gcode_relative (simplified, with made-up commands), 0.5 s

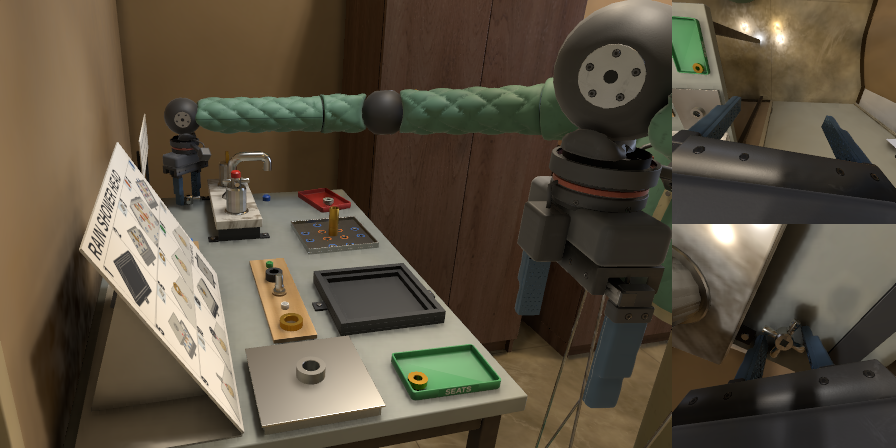R 1021 -513 16, 0 0 -100, 57 82 0, 46. L 560 469 252, 0 0 -100, 0 100 0, 110. Base. Camera 784 811 493, -10 -92 -38, -99 9 5

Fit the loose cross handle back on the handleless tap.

T1 G91 G1 X-0.4 Y0.2 Z-0.2 A0.3 B0.1 C-0.5 S23.1
